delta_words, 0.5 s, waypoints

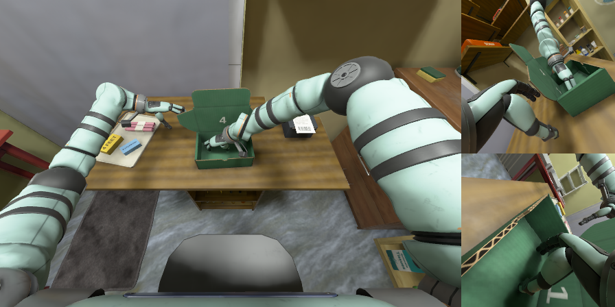R -53 543 368, -1 97 23, -100 -2 4, 66, tips 12 0 104, 17 78 106, 4 79 105. L -205 436 421, 42 91 0, -89 41 -23, 66, tips 13 -1 105, 18 -79 106, 4 -79 105. Base. Head 0 48. Camera 1318, 0 84 54, 100 0 0

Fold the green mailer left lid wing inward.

R right 1 down 9 away 1 tipright 1 open 1t500500500i501501500m500499500 L right 4 down 2 near 3 tipaway 0 open 1t500500500 B500500500
